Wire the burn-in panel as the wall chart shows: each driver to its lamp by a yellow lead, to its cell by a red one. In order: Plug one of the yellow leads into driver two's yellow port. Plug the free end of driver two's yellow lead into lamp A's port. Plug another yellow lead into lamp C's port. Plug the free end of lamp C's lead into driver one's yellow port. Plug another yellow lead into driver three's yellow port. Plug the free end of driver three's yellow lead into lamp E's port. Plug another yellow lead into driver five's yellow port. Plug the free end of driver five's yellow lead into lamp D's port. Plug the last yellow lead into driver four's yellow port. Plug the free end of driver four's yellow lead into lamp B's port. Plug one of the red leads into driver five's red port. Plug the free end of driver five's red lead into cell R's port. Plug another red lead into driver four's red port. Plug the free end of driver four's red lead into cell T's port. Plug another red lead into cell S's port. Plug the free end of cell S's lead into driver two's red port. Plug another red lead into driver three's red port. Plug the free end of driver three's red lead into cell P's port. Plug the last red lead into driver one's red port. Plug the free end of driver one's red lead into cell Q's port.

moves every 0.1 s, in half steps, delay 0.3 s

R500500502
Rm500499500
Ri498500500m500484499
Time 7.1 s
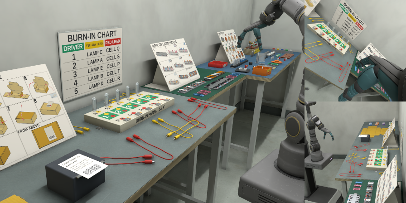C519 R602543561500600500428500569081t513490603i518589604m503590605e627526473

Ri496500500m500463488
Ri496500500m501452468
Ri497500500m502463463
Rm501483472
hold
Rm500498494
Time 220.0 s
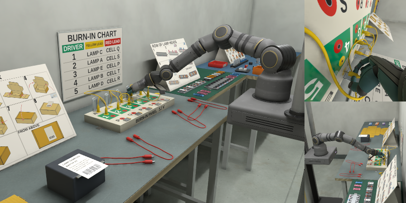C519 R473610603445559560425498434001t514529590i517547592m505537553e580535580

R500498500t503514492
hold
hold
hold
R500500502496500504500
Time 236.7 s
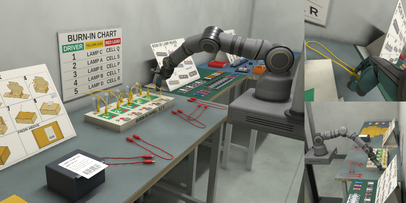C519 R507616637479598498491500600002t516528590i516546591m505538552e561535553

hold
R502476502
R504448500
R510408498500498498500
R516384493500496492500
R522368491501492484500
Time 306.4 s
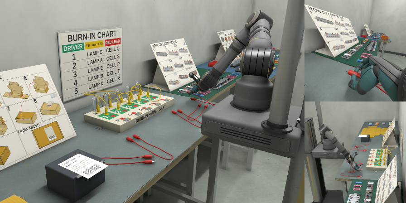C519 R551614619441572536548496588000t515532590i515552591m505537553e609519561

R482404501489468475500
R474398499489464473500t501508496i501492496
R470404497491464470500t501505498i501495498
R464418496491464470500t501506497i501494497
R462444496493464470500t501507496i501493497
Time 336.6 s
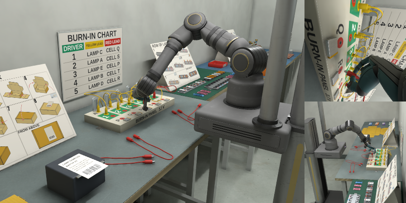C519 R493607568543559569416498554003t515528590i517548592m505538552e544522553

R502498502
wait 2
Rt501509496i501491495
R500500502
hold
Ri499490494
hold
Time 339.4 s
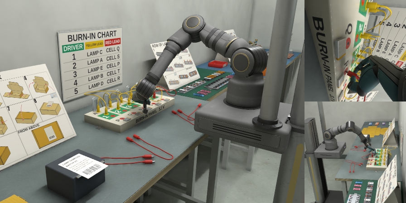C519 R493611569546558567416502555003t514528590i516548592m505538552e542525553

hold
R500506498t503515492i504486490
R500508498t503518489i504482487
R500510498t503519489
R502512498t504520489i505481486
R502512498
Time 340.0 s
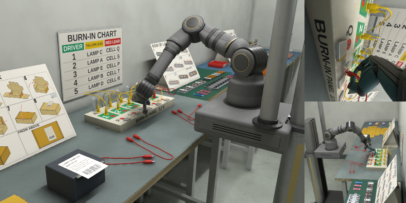C519 R493611569546558567416502555003t514528590i515548592m505538552e542525553

R502512500e500512506
R502512500
R504512500498500498500
hold
R502504500
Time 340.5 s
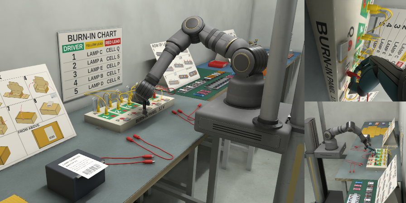C519 R493612568545558567416502555002t514528590i515548592m505538552e542526553

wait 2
R502502500
R502498500
R500496500
R500494500
R500494500t503518489i504482486
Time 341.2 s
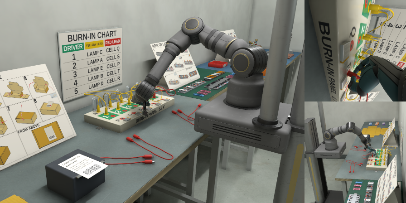C519 R493613568546558567416503555002t514528590i515548592m505538552e542527553

Rt503515492i504484489
Rt503517490i504483487
Rt503519489i505481486
Rt503520488i505481485
R500498500
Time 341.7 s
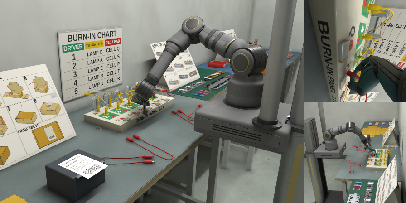C519 R493612568546558567416503555002t516528591i515548592m505538552e542526553

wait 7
Rt502519488
Rt501510495i502490494
Rt500499500i500499500
Ri500501500
Rt500498500i500502500
R502500502t500498500i500503500
Rt500497500i500503500
Rt499494500i499507499m500499504
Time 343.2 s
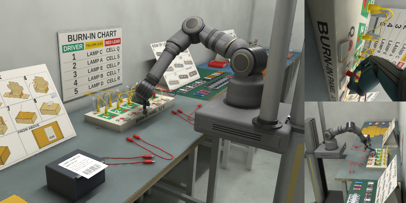C519 R493612568546558567416503554004t516527591i515549593m505538552e542526553

Rt499496500m500498506
Rt499499499m500498506
Rm500500505
R498496496m500501504
R493492488m500501503
R485482477
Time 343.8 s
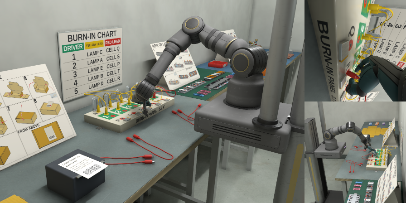C519 R493612568546558567416503555012t515522591i514556592m505536558e542526553

R476474465m500500501
R472454459m500500501
R472434457
R480414469498502502500e511458485
R493404482496504508500e528448495
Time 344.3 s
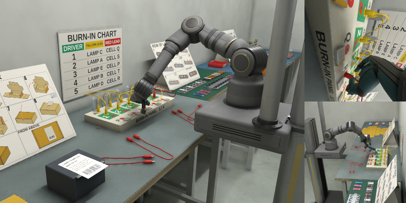C519 R491610565546558567416503555012t515523590i514557592m505537562e541526552

R508410498495510514500e540448504
R514426509491518524500
R517450517489524531500
R515472523488528535500
R513488527490530535500
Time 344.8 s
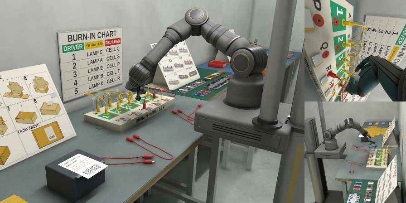C519 R487593559545561565417501556012t515523590i514557592m505536562e544517549

R509494530490532537500
R506498532492534536500
R504498534492534536500
R502498536494534534500
R502498536494534534500e513508519
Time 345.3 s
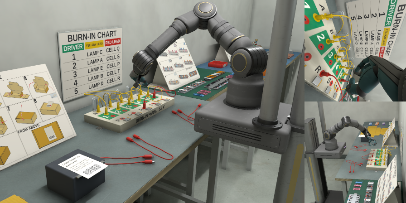C519 R490587563539576551432487572012t515523590i514557592m505536562e551512552

R504496536496534534500
R506498534496534534500
R509498530498534534500
R513498525500536534500
R519498521500536534500
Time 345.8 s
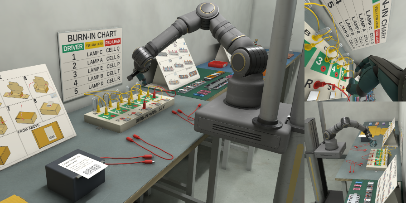C519 R490587570529588538457477587012t515523590i514557592m505536562e555513555

R523498517500536532500
R531500513502536532500
R536500508502536532500e523498511
R544500504504536534500e527496511
R550498498504534534500e531492511
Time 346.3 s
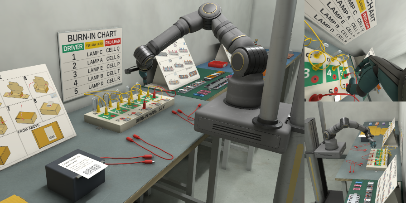C519 R493587575514594531488471595012t515523590i514557592m505536562e558513557

R556498493504536532500
R562498489504536532500
R565500487506536532500
R567500483506536534500
R569504481508536532500e532490504
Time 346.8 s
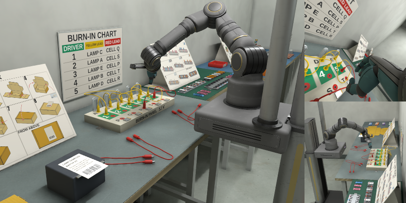C519 R502587575498595531521470593012t515523590i514557592m505536562e563511559

R569506481506536532500e530494505
R569520481508536532500e522502509
R567536483508536534500e511512513
R563562483508536534500
R555582485508536532500e467536516
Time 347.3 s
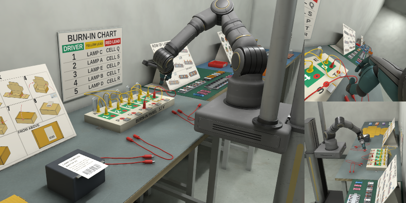C519 R516587571484591538551475582012t515523590i514557592m505536562e570508560

R543592488508534532500e450544510
R530592491509534530500
R520582493507528526500
R510570496505522520500
R504550498503514512500
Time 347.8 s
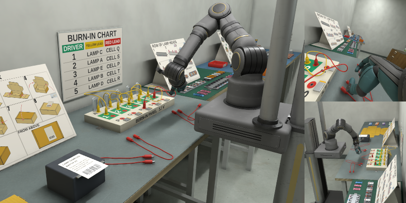C519 R528600568474583549576487564012t515523590i514557592m505536562e568513563

R502534500
R500518502500502502500
hold
R500502500
hold
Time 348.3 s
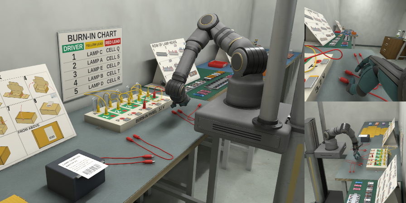C519 R531614567471577556586495551012t515523590i514557592m505536562e559524565

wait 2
R493508512
R485516523
R479526529
R479530529
R483532523e494528508
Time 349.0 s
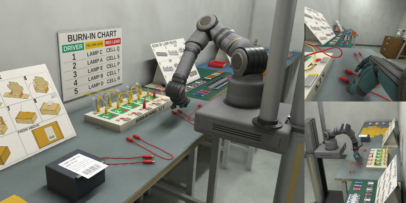C519 R531615568470577556586496551012t515523590i514557592m505536562e559525565

R489530515498500500500
R494528508
R498524504
R500520500
R500514500
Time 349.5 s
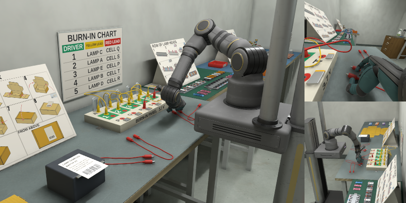C519 R527621573471577556586496551012t515523590i514557592m505536562e557530567

hold
hold
hold
hold
Rt500504500i501495500
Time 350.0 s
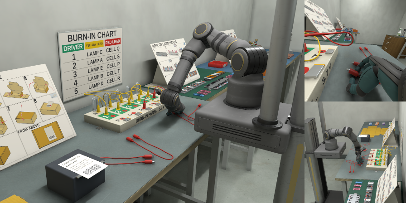C519 R526625573470578555586496551012t515523590i514557592m505536562e556533567

R500498502
Ri501495500
Ri500501500
Rt500502501
hold
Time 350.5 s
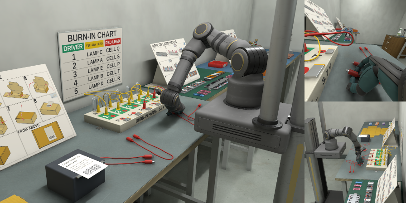C519 R526625573470578555586496551007t515526590i515553592m505536562e556533567

Rt500502500
Rt500503500
Rt500503500
Rt500503500
hold
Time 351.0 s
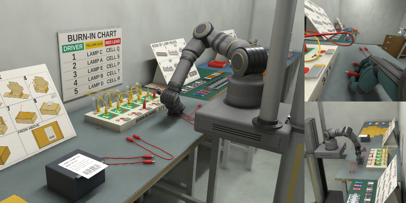C519 R526625573470578555586496551005t515528591i515555592m505536562e556533567

Rt500502500
Rt500501498i500496498
R500498500t501509494i502489495m500500498
R500496500t502515489i503482490m500500497
R500490500t502517489i503483490
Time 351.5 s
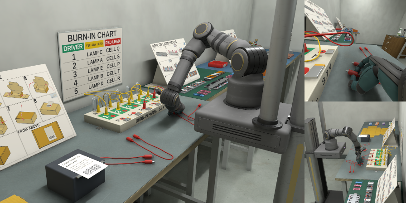C519 R526625573470578555586496551003t515531591i515555592m505537562e556533567

R500480500i503483490m500500497
R500470500
R500462500m500500497
R500458500t503517488
R500462502
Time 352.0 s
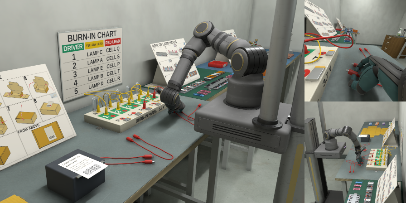C519 R526623573470578555586496551000t515532590i515552591m505537559e557531567

R500468502m500500498
R500478502
R500484500
Rt502517489m500501498
hold
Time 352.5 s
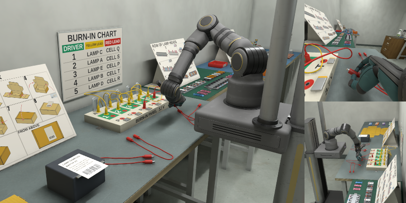C519 R526615573470578555586496551000t516532590i515552591m505537556e560525566

hold
R500494494t501516489
R499488488t501514491i503485491m500500499e502498500
R499478480498494498500t501513492i503486492e506488498
R499470478494488496500t501512492i503487492e514478495
